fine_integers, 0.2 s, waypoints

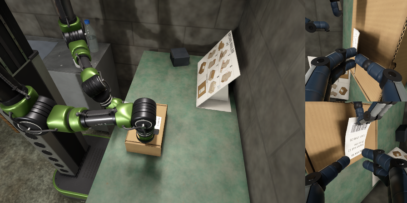R 488 -66 159, -2 70 -72, 2 72 70, 20, tips 0 -19 146, 12 18 147, -12 18 147. L 417 -5 128, 90 0 -44, -44 0 -90, 0, tips 0 6 145, 12 -7 146, -12 -7 147. Base. Camera 577 -500 804, -12 65 -75, 99 17 0
48801,-6602,15874,-123,-28921,-11717,2000,0,-1918,14573,1151,1777,14672,-1152,1807,14658,41739,-491,12797,-15335,15334,-9550,0,0,639,14498,1152,-678,14641,-1152,-668,14655,0,0,0

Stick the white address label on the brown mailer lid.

47653,-322,13195,-666,-28062,-11386,2020,0,-1945,14581,1151,1782,14709,-1152,1795,14663,41834,-525,11287,-17640,17633,-7183,0,0,-78,14167,1151,-94,14385,-1151,-58,14400,25,58,0
